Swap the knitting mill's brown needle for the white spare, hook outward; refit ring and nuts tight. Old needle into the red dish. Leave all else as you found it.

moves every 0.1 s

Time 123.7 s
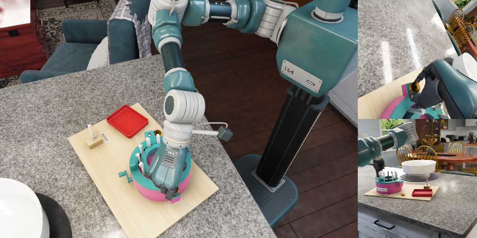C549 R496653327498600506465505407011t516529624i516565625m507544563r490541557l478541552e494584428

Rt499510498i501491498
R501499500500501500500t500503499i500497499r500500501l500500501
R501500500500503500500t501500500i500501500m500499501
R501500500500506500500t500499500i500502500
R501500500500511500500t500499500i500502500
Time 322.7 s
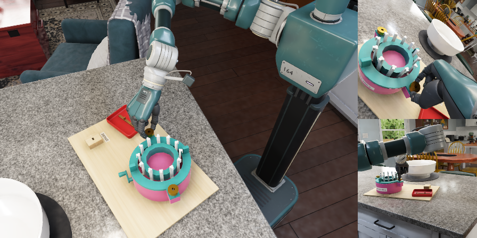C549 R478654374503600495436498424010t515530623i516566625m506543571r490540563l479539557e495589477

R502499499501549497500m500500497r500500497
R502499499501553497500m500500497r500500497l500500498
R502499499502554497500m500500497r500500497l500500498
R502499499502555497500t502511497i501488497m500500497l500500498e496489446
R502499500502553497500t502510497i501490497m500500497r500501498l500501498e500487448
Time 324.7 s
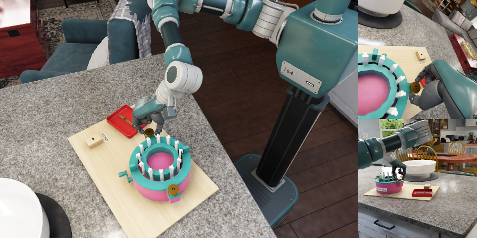C549 R478653373503600496400503507018t515524624i515570625m506545563r490542556l478541551e492583455

R501499501498448503500m500499505r500499504l500500503
R501500501498447503500m500499507l500499503
R501500500498450503500i500501500m500499507r500499506l501498505e508510541
R501500500498453503500m500500505
R501499499498460503500r500500504l500500503e506502518
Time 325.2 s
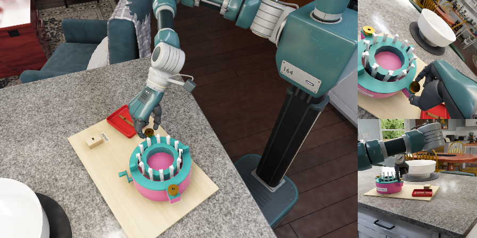C549 R478653374503600496433499426019t515523624i515571625m506543572r490540563l478539557e495588476

R500500499499469502500m500500502l500500502
R500499499499481501500r500500502
R501500500499491500500r500500501
R502499500l501500501
hold
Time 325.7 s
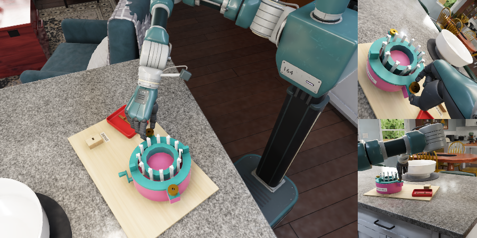C549 R477653374503600495459496409019t515523624i515571625m506543574r490540566l478539559e496588480

hold
R502500500t500505500i499496500
R502500500500502500500
R502500500500504500500i500496500
R502500500501508500500t501502500
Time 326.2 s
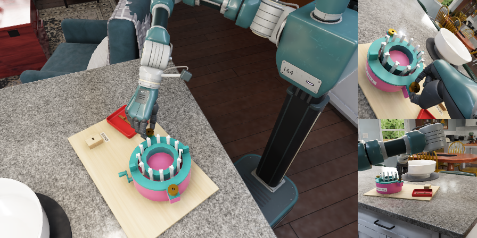C549 R478654374503600494455496411013t515527624i515567625m507543574r490540566l479539559e496588480

R502500500501520499500t501507499i501493499m500500498r500500498l500500499e498503496
R502500500501533498500t502512497i502488497m500500497r500500497l500500497
R502500500501544498500t502512496i502487496m500500497r500500497
R502499499502549497500t502513496i502486496m500500497r500500497l501500497
R502499499501552497500m500500497r500500497
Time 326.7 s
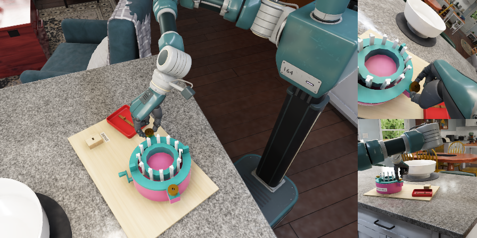C549 R478654374503600495409501458010t515529624i516565625m507543570r490540562l479539556e493587471

R502499499501554497500m500500497r500500497l501501498
R502499499502555497500m500500497r500500497l500500498e496489447
R502499499502554497500e500486447
R502499499502544498500m500500497r500501497l500500498
R502499500501531498500
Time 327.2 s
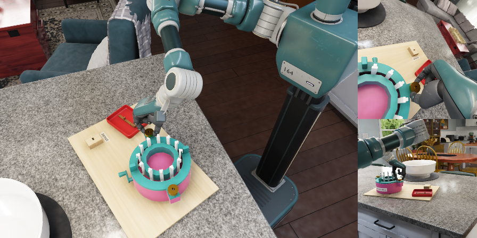C549 R478654373502600495409504542010t514529624i516565625m507543565r490540558l479540553e492582447

R502499500500516498500
R502499500500506499500i501488497m500501498r500501499l500501499
hold
Rt503512497i501489497m500501499r500501499l500501499
Rt502509498i501491498
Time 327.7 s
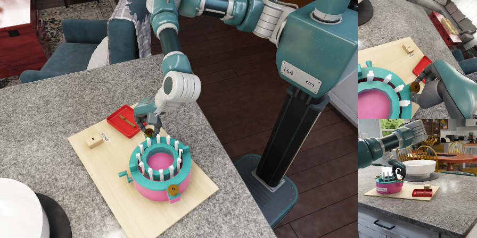C549 R478654374502600495414504550011t515529624i515565625m507544563r490542556l478541551e492583444

R502499500500499499500t501504499i501497499
R502499499500498499500t499500500i500501500l500499501
R502499499500494500500t500499500i500501500r500499501
R502499500500490501500t500498500i500501500
R502500501499479501500t500497500i500502500
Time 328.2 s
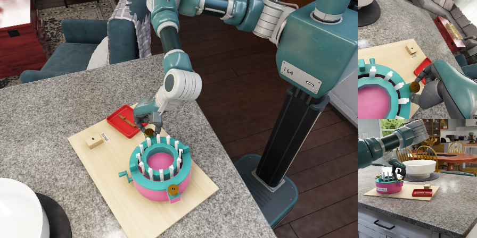C549 R478653373503600495409504540014t515527624i515568625m507545563r490541557l478540552e492582445

R501500500499468502500t500497500i500502500
R501500501499457503500i500502500
R501499500499451503500t500498500i500501500m500499502r500500501l501500501e502506547
R501499500498448503500m500499505r500500503
R501499500498447503500m500499507r500499503l501499505
